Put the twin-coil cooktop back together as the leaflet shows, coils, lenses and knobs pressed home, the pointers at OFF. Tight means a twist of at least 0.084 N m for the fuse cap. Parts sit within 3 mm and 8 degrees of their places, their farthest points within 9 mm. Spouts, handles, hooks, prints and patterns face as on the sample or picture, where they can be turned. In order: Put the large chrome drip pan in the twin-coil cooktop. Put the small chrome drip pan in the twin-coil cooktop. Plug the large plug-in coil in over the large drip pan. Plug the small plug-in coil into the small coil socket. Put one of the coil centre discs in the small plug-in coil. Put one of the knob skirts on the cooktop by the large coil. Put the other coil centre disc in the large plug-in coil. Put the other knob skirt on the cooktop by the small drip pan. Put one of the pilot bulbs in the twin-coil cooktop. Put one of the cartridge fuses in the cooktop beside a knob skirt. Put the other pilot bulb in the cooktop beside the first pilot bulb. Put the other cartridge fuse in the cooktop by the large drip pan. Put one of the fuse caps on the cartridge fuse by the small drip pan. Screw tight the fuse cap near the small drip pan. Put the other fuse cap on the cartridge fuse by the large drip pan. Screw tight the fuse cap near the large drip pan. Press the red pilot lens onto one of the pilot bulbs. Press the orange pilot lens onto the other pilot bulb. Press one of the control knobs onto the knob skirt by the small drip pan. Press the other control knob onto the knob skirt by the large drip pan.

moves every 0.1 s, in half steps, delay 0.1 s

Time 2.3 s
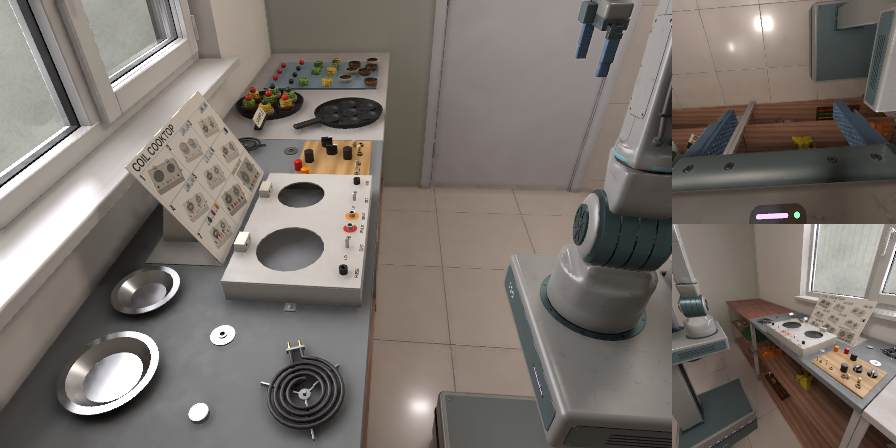C536 R631578489500600500492500400110e612511404

hold
R498500500
R491502502
R476504506
R461508511500502502500
R444512513
R430516515500504502500
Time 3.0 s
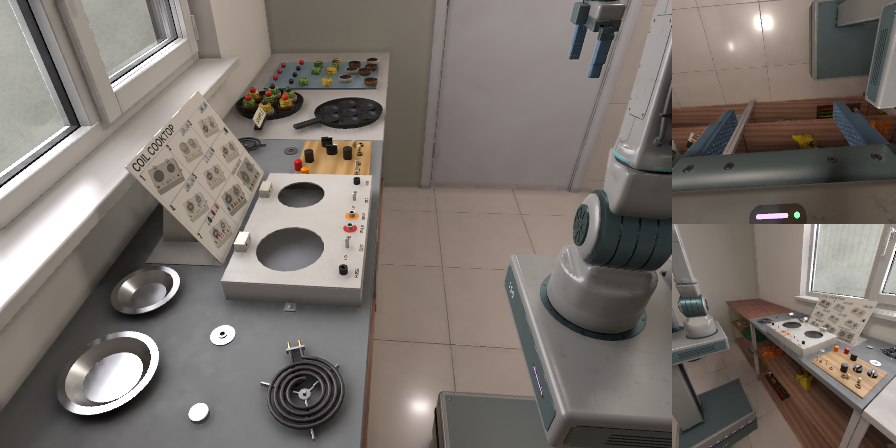C536 R627579490500600500491500400110e611511404

R414520514500504502500
R400522511499504504500
R387524506499504504500
R376526500499506504500e473502511
R367528492497506504500e467502510
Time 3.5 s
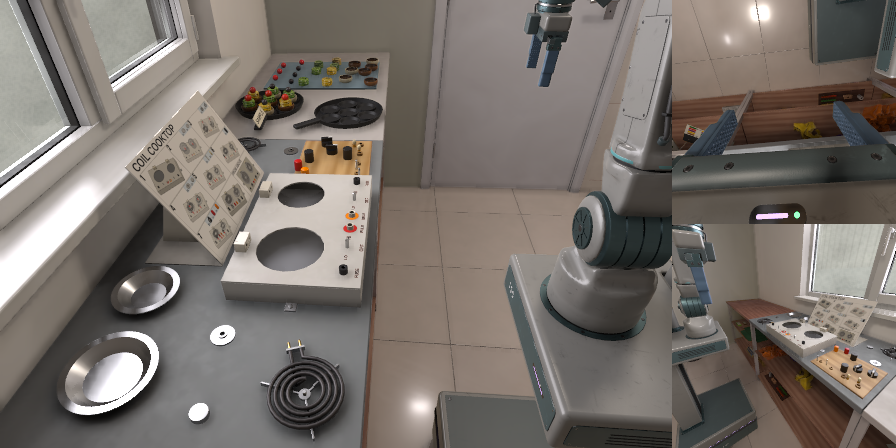C536 R603584493497600499488499401110e608512407

R359530480497506504500e468504508
R358532468497508504500e470504506
R356532455495508503500e469504504
R356532445495506503500e465502501
R360532434495506503500e464502499
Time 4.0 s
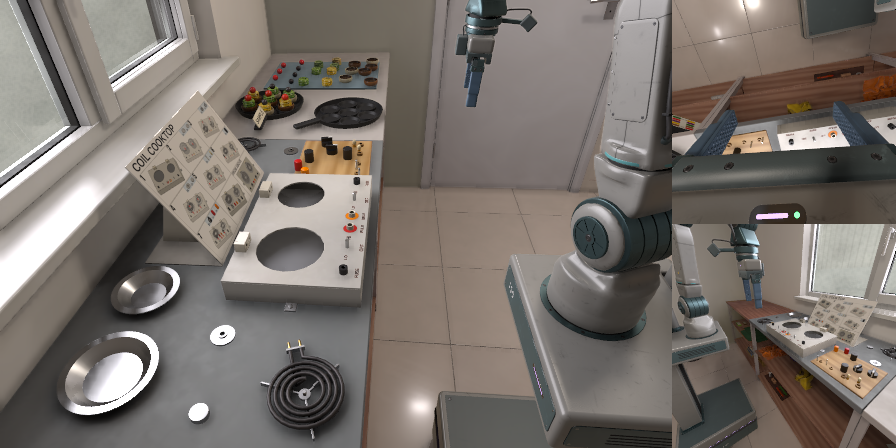C536 R567592487495600496481496402110e600513409

R366530423493508503500e464504495
R376530414494508501500e465504493
R387530410494508501500e467504489
R400528407494506501500e470502488
R414526408494506499500e472504486
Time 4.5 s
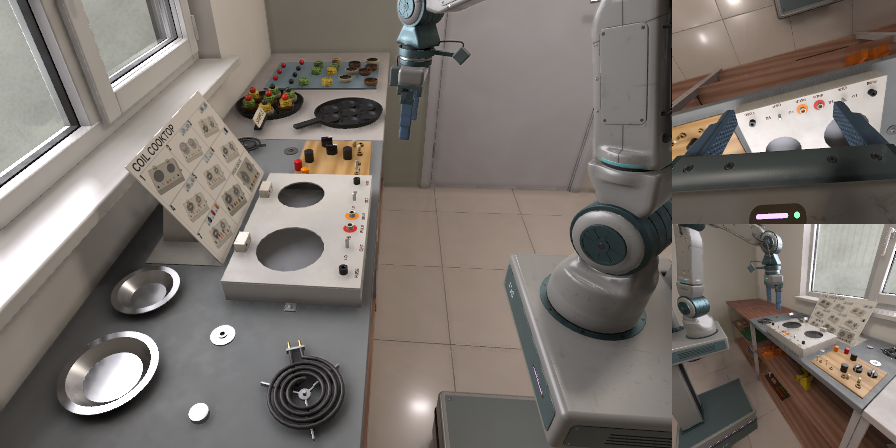C536 R532600466494599492475491404110e590514408

R426524412496506499500e474502485
R437520418496506499500e476502485
R450516425496504499500e480502486
R460516435496504499500e484502489
R470512447496504499500e488502489
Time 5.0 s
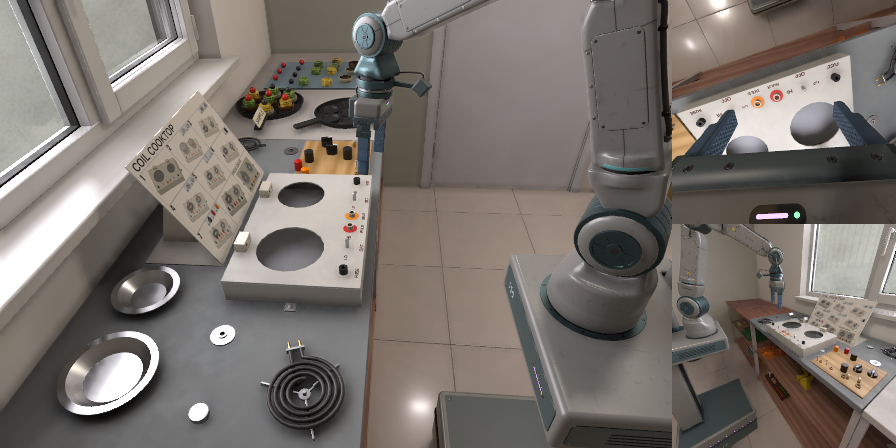C536 R514606444495599488470487406110e584514404

R481508462
R488504477
R496502491500500500500
hold
R500500500
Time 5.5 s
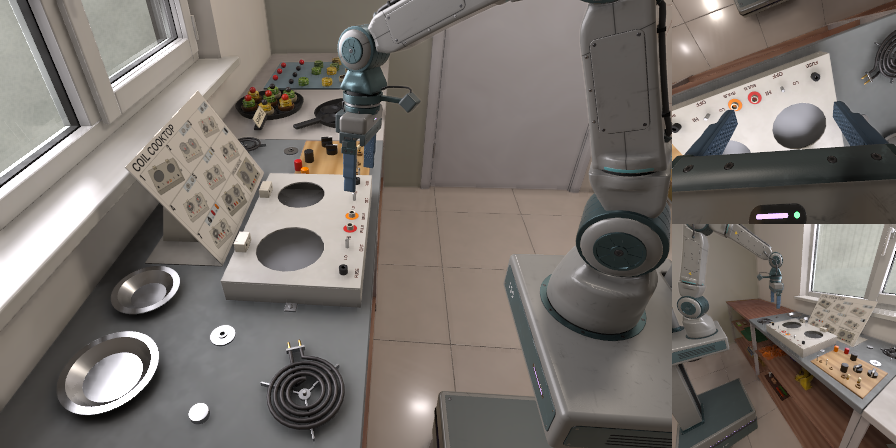C536 R509608435495599487468486406110e582515402

hold
R498500500500500500460
R487506493498502502460
R469514482493506503460
R443526466489510504460
R420538452485512505460
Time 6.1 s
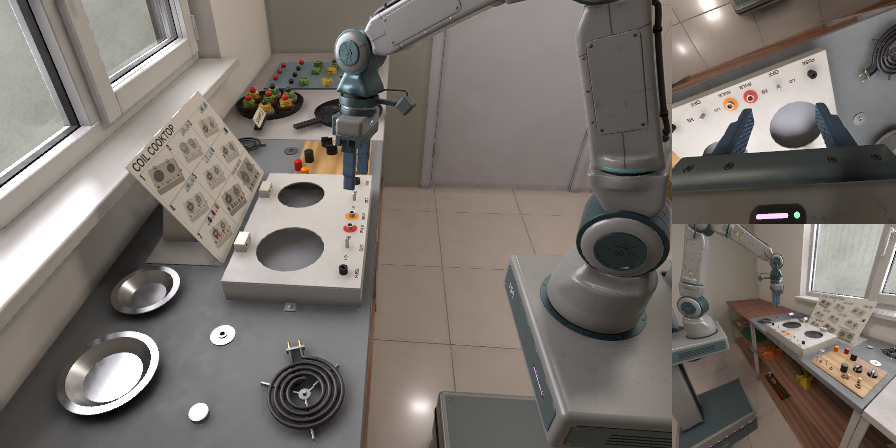C536 R506610433494599485466484407064e580515403

R405544444482516507488
R399548441480516508500
R399548441480516510500
R398546441482518511500
R398546439481518513500
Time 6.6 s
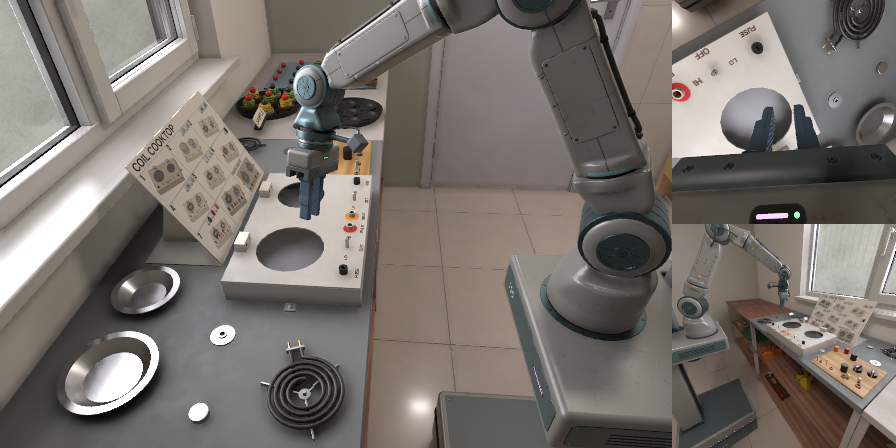C536 R482621419486595471456467416021e563524408

R398546441481518513500
R395546443481518513500
R395546443483518515500
R396546441483516515500
R397544443483516515500
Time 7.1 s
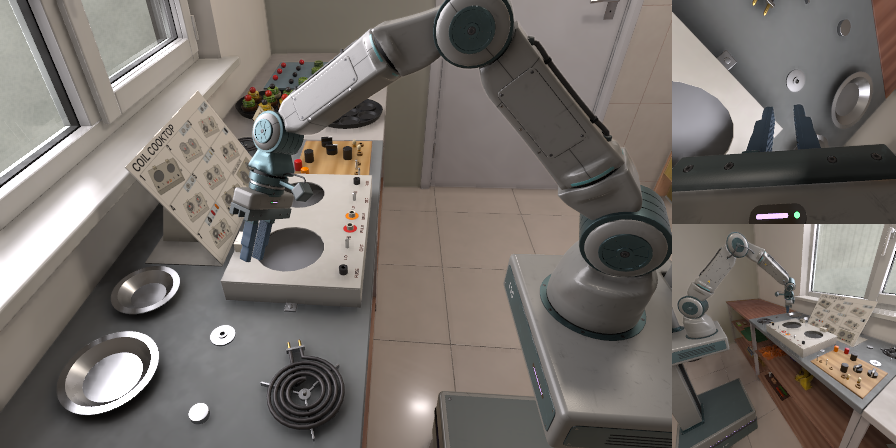C536 R455633403471586459448450431021e546537412

R395544443485518515500
R395544445485518515500
R399544443485516515500
R404546448487516516500
R427540459491512513500
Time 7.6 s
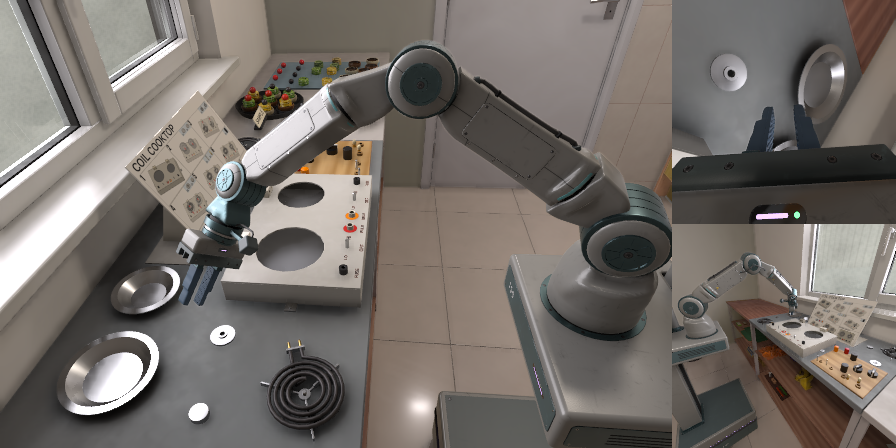C536 R428645388455575453446434448021e530555412

R453534470
R476520485
R491508494
hold
hold
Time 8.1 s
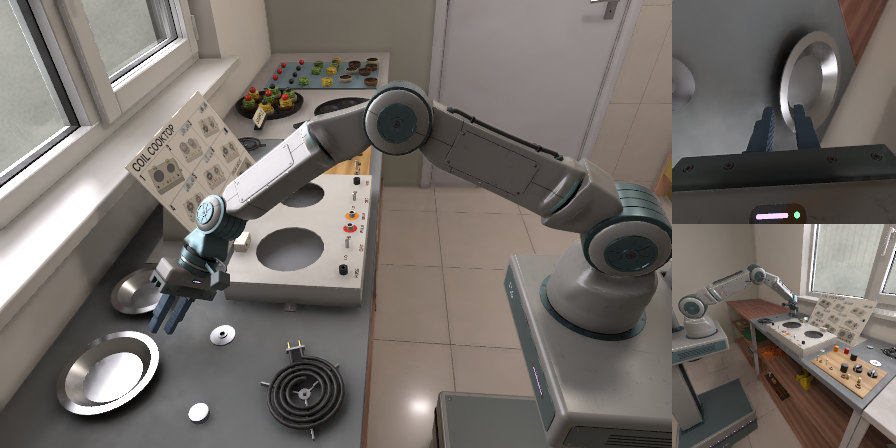C536 R417653381448571452447430453021e523566409

R491508494
R484516487
R481522482500502500500
R483520484
R486518487
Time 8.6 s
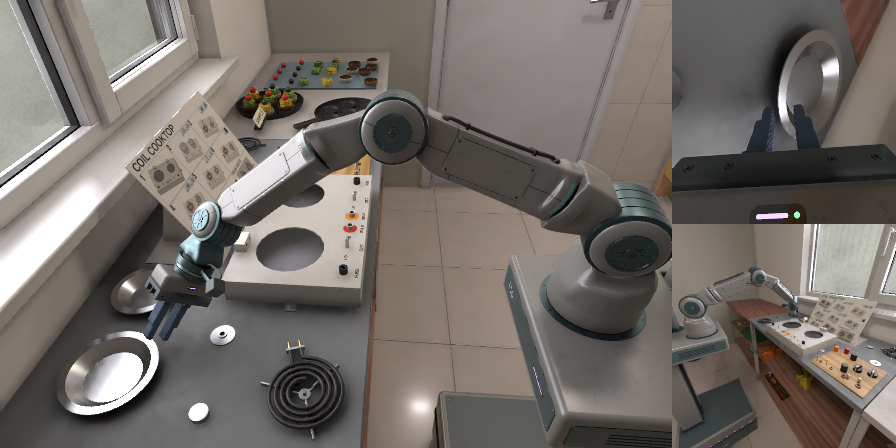C536 R414656379448571453447430453021e521570407

R488516487
R493510493
hold
R500500502
R500502500500500500478
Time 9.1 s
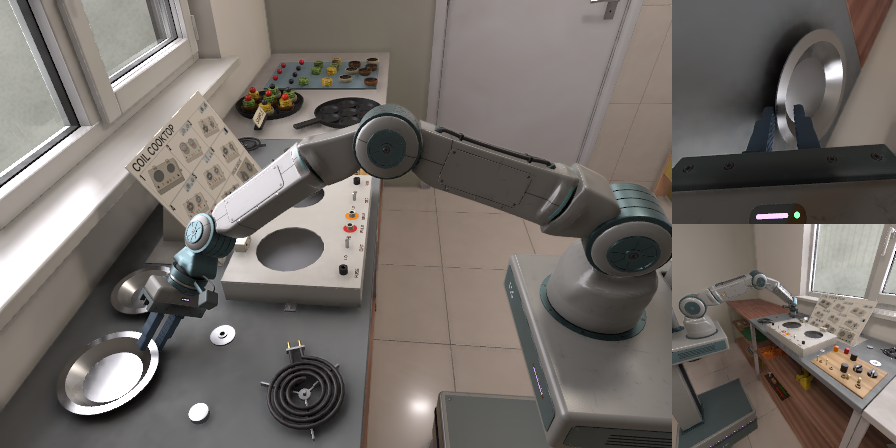C536 R412659376448571453446430453021e519574405

hold
hold
hold
hold
hold
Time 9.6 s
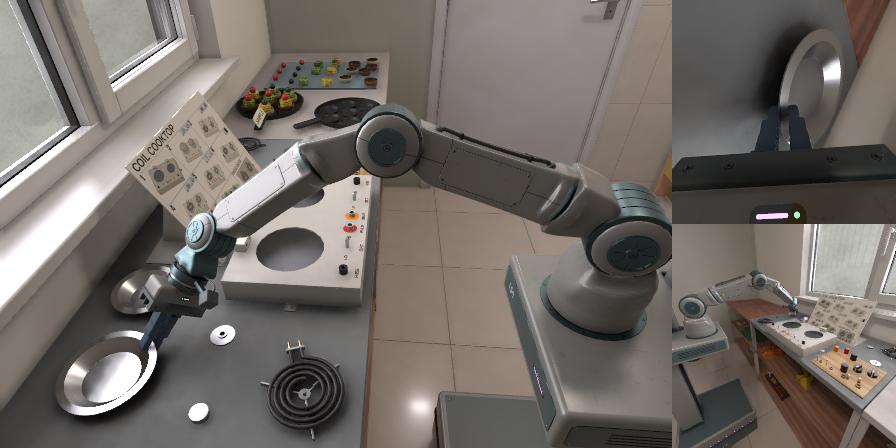C536 R411658376447570452447429454010e520574406

R498480498
R496454497
R500426500
R512418511503498496500
R541426539
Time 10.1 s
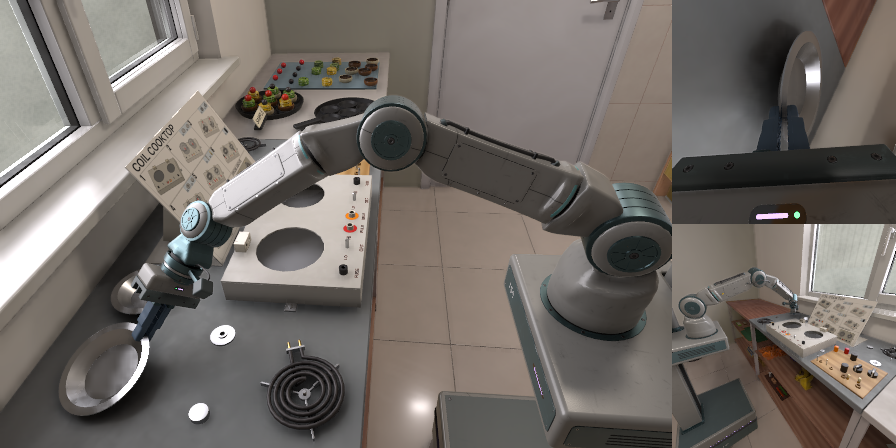C536 R410649375446569452448428454006e521569405

R568442567503498496500
R587456585
R592470590500496500500
R594476590500496500500
R596476590500496500500
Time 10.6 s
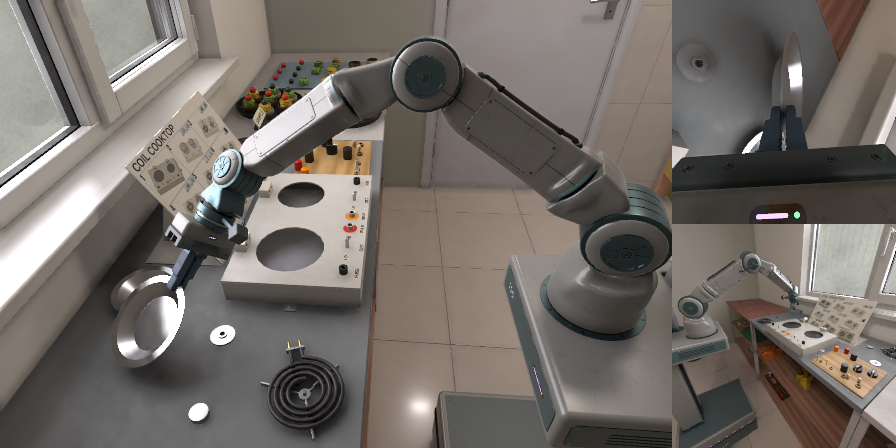C536 R428635392448571452448429453004e535550415

R597476588
R596478590500496500500
R596478590
R594476590498496500500
R594476590498496500500
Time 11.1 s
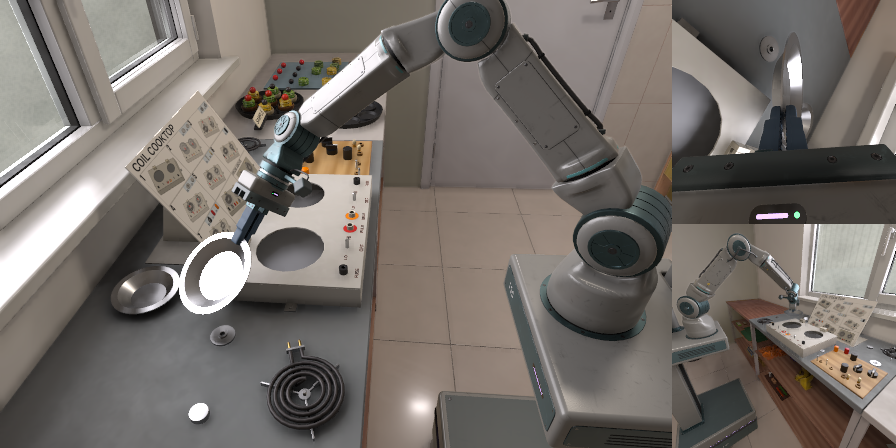C536 R453629416449571451449429451004e554538428

R594478592500496500500
R592482590500496500500
R586490580
R559512554
R529530528
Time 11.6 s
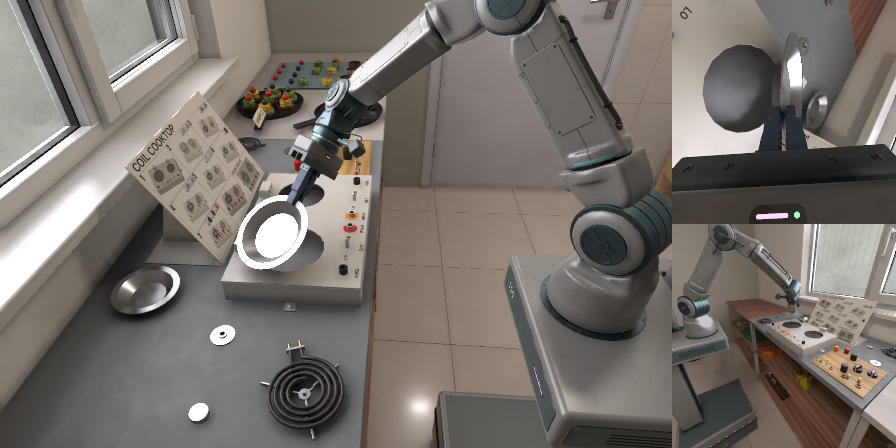C536 R477624439451571449450429450004e569532434

R509528508
hold
hold
hold
R496516501
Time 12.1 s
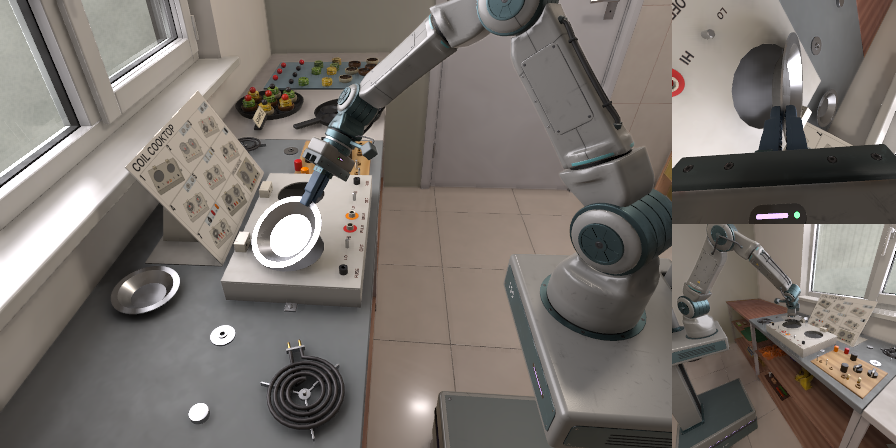C536 R481629442451571449450429450004e570534437

R498532502500498502500
R503542505
R510546510
R512552511
R511554508
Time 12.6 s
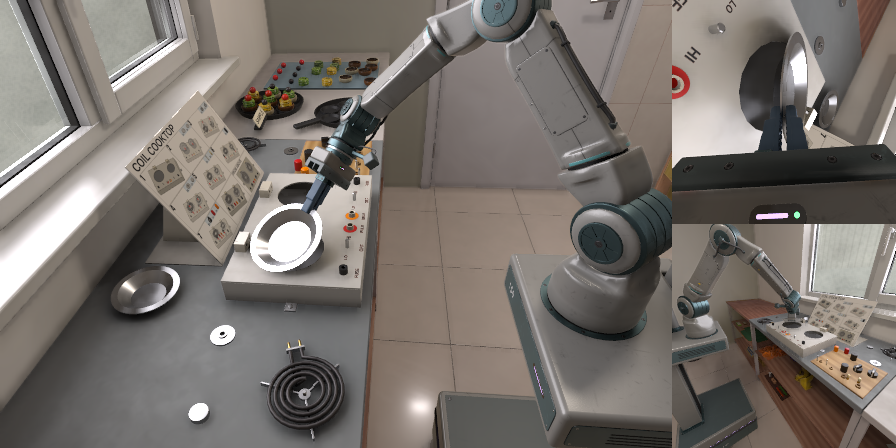C536 R481635444449567447453426451005e569538442

R509554506
R507548505
R504532501
R502516498
hold
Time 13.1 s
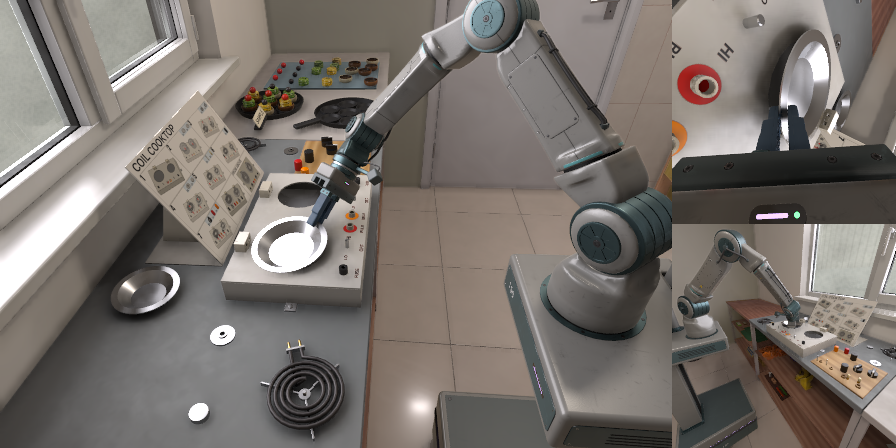C536 R483645446449567447453426451008e568543447

hold
R500506498505500493510
R502504500505500493509
R504502503
R507496505505500497506
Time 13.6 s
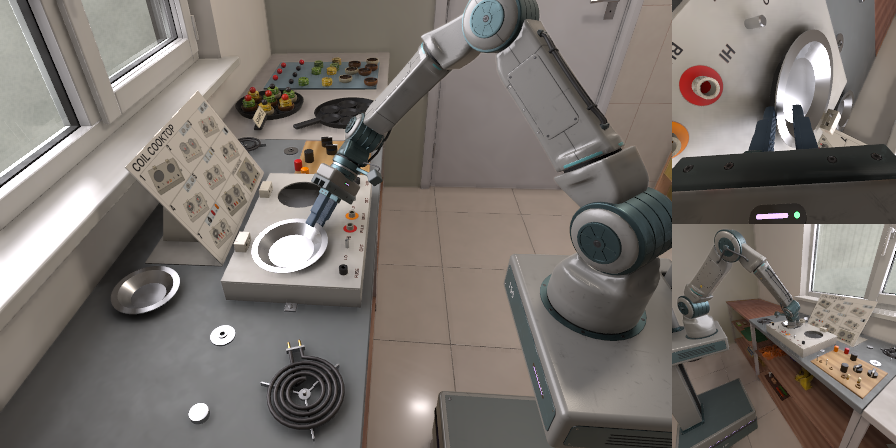C536 R483646446450569448452427451018e567543447

R512494511
R514496513
R513498515
R512498513
R509498508
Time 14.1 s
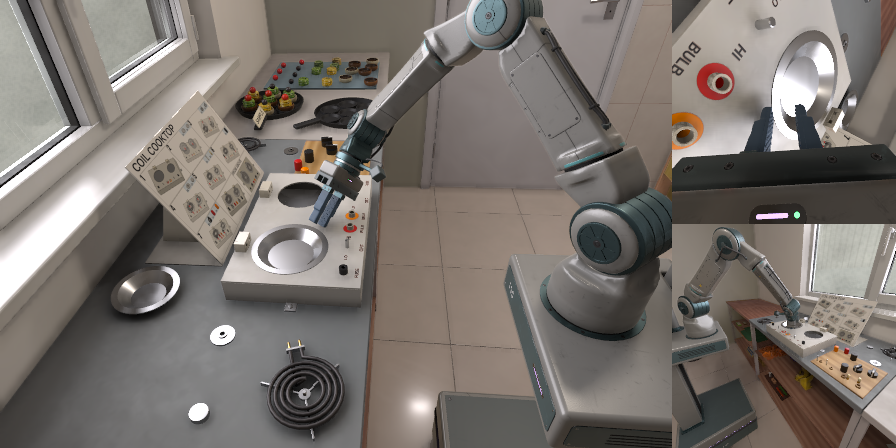C536 R485645448451570449451429449024e569541446

R504500503
hold
hold
R504476503500496498500
R502456502505490495497
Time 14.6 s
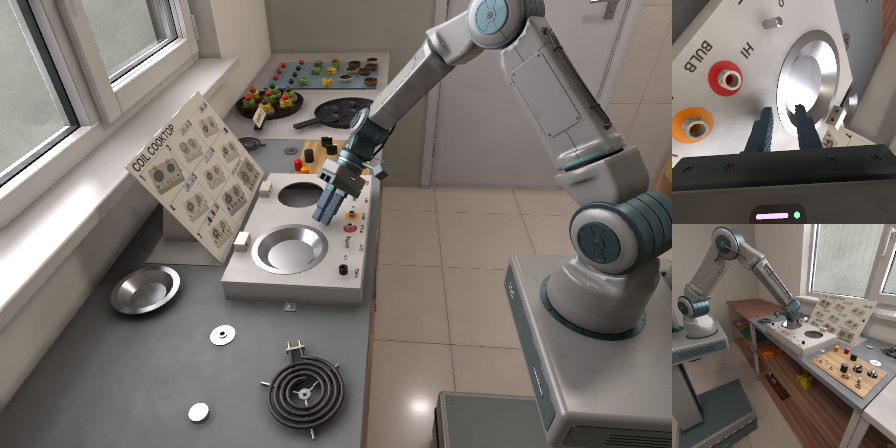C536 R487645449451571449451429449024e569541446

R474464477522472484500
R439486445538454473500
R413500426549444469500
R409504425554440472500
R407504426559440479500
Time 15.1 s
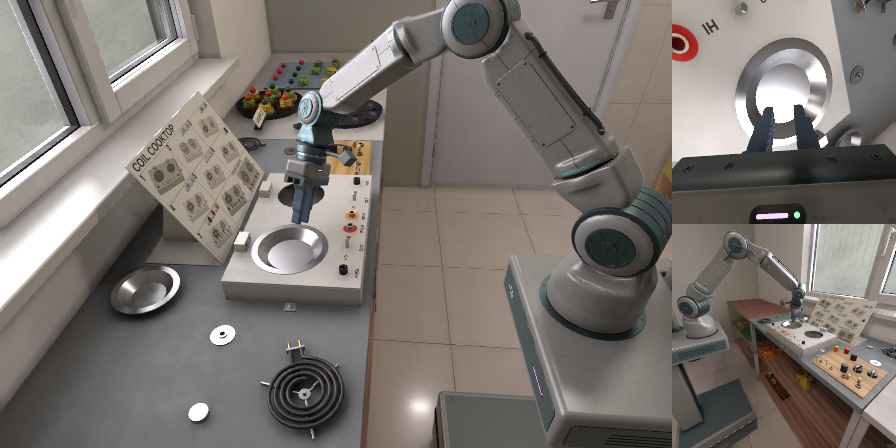C536 R474639439482590460463457418021e556539432

R402504428562440486500
R400504429562438494500
R396504430561438500500
R391506432562438506500
R390510429562438514500
